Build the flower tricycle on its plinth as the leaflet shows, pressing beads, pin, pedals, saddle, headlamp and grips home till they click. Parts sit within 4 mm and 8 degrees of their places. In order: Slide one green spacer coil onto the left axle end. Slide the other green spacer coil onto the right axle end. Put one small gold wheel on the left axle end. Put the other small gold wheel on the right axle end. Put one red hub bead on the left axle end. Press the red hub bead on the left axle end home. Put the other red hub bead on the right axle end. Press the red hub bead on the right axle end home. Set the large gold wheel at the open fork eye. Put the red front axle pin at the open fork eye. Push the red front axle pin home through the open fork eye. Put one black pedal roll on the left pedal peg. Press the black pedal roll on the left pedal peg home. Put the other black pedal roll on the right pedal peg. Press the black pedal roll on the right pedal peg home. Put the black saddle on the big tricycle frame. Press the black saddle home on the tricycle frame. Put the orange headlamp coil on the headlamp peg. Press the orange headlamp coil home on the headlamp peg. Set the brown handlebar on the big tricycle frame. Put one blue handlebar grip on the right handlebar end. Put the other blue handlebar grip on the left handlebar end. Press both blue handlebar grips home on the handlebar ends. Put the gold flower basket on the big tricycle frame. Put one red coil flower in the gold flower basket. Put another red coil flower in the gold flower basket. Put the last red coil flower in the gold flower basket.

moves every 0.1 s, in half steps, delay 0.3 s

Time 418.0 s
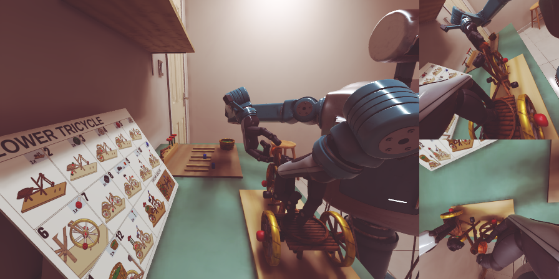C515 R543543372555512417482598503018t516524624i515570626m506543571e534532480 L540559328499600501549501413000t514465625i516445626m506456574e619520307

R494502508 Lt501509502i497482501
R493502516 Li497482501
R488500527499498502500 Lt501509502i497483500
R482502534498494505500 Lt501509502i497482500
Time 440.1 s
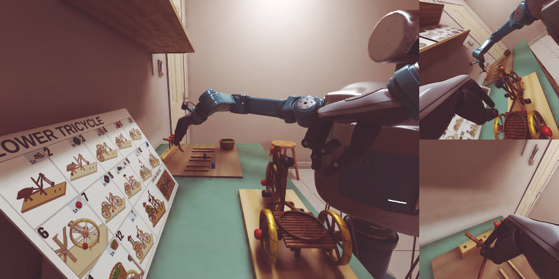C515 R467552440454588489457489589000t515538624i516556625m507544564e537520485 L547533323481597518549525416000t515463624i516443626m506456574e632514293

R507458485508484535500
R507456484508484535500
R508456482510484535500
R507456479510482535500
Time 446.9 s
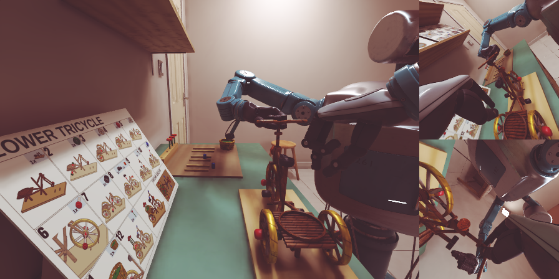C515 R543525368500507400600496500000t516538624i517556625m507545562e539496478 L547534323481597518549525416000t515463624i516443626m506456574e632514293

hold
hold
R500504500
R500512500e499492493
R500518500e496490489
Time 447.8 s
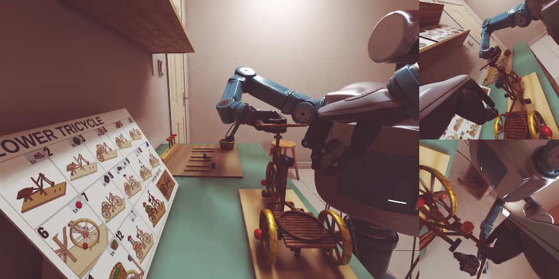C515 R543528368500507400600496500000t516538624i517556625m507545562e539493476 L547533323481597518549525416000t515463624i516443626m506456574e632514293

R500508500e498492490
R500504500
hold
hold
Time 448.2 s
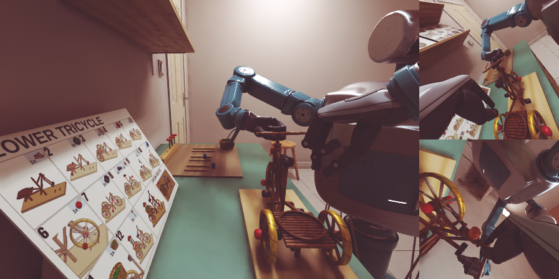C515 R543533368500507400600496500000t516538624i517556625m507545562e537492473 L547533323481597518549525416000t515463624i516443626m506456574e632513293

hold
Rt500506498i500494498
Rt500501500i500500501e502488495
Rt500499500i500501500
Rt500498500i500501500
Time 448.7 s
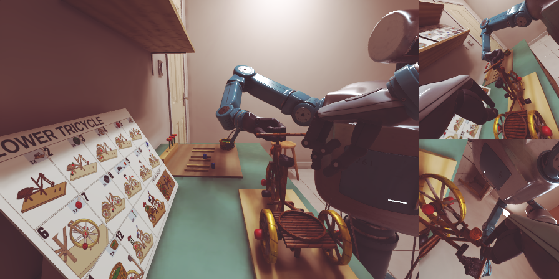C515 R543533368500507400600496500000t516538624i517556625m507545562e537492473 L547533323481597518549525416000t515463624i516443626m506456574e632514293

Rt500498500i500501499
Rt501497500i500503500
Rt500491500i499509500m500499504
Rt500490500i499510500
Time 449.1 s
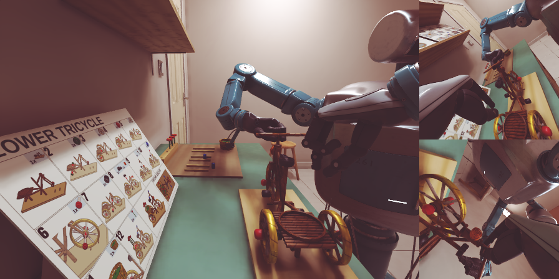C515 R543533368500508400600496500000t515536624i516558626m507545562e538491472 L547533323481597518549525416000t515463624i516443626m506456574e632514293

Rm500499508
Rt500495500m499500505
hold
Rm500500502
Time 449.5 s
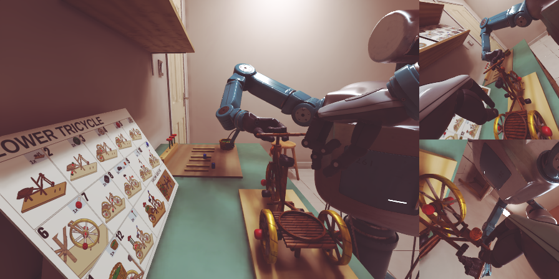C515 R543533368500507400600496500012t515528624i515567625m507544566e538491472 L547533323481597518549525416000t515463624i516443626m506456574e632514293

Rm500500502
Rm500500502e502488495
R500500504m500500502
R500498509m500500502e508480493
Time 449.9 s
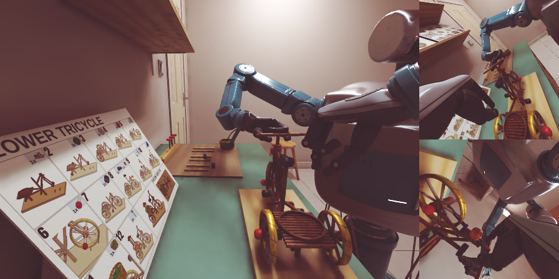C515 R543533368500507400600496500016t515525624i515569625m506544571e538491472 L547533323481597518549525416000t515463624i516443626m506456574e632514293

R500498520m500500502e515474496
R500498533e523472504
R499492541498500499500m500500501
R496484547495502496500
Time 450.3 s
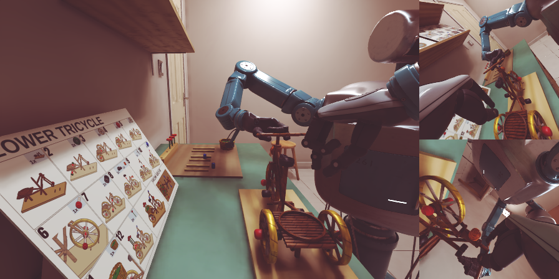C515 R543533369500507400600496500017t515525624i515569625m506544573e538488471 L547533323481597518549525416000t515463624i516443626m506456574e632514293

R495474544488504492500
R491460533480506491500
R489448524473506488500
R485440518470508484500
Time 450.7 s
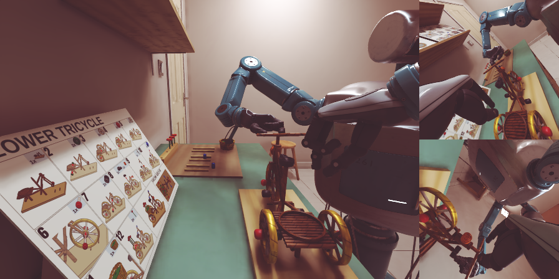C515 R542530378499505400600494499016t515525624i515569625m506543574e544484474 L547533323481597518549525416000t515463624i516443626m506456574e632514293

R484436515466510482500
R486434516465510484500
R484436515465510484500
R483438514466512482500e506532529
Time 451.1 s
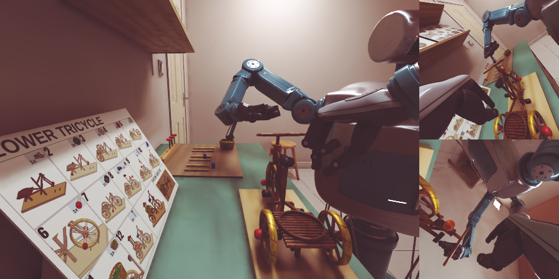C515 R539518383493486401599484495016t515525624i515569625m506543574e548486480 L547533323481597518549525416000t515463624i516443626m506456574e632514293

R477442516467514481500
R474446519468514479500
R469452519470516480500
R467454520470518480500
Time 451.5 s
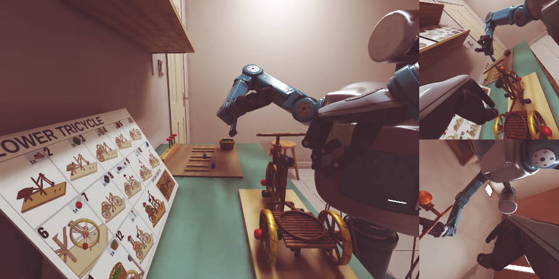C515 R536504387482464409595470493016t515525624i515569625m506543574e550491486 L547533323481597518549525416000t515463624i516443626m506456574e632514293

R465454519470518480500
R463454518472518479500
R462458520472518479500
R461460522473518477500
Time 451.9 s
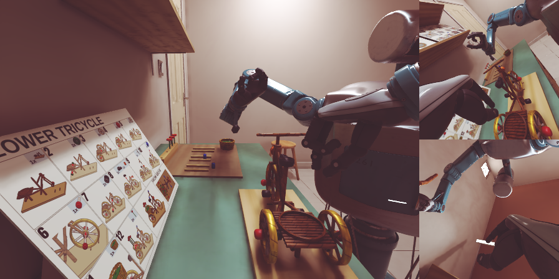C515 R528493391465449421589455490016t515525624i515569625m506543574e551495489 L547533323481597518549525416000t515463624i516443626m506456574e632514293

R460466521473520477500
R457470522476520476500
R454476523479520475500
R452480524479520473500
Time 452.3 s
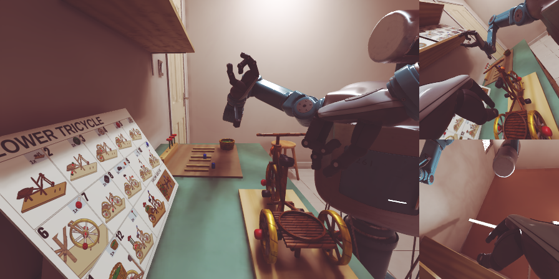C515 R518483397445442440577437490016t515525624i515569625m506543574e550500491 L547533323481597518549525416000t515463624i516443626m506456574e632514293

R451482526479522473500
R451482526479522473500
R453486527481522474500
R453490527482520472500
